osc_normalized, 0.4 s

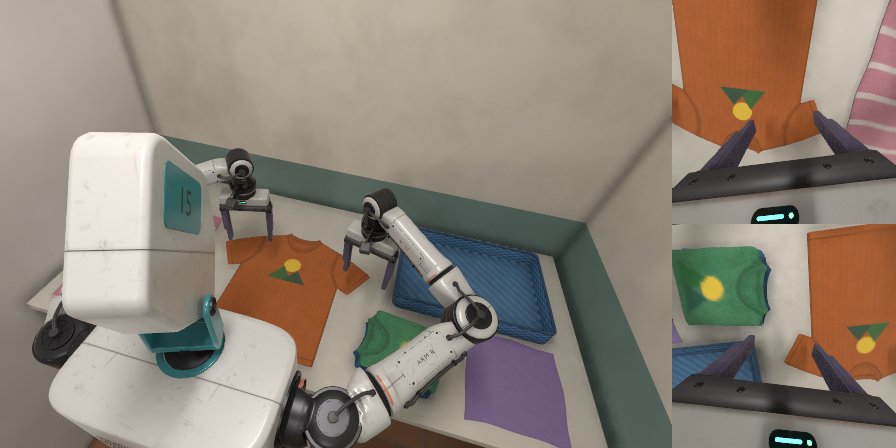R 468 -234 148, 0 0 -100, 26 97 0, 107. L 517 133 142, 0 0 -100, -26 97 0, 108. Base. Camera -122 -249 887, 71 13 -69, 25 -97 7

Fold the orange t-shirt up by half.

[0.148, 0.110, -0.087, 0.000, 0.002, -0.369, -0.58, 0.105, 0.011, -0.082, 0.001, -0.003, 0.368, -0.59, 0.000, 0.000, 0.000]
